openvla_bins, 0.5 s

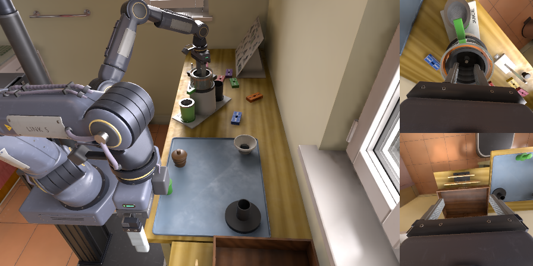R -91 147 498, 4 76 65, 7 -65 76, 110. L 8 -308 1407, 5 76 65, -52 -54 67, 36. Base. Camera 909, -5 -76 -65

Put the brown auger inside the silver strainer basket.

128 128 128 128 128 128 255 122 118 93 128 128 128 84 128 128 128
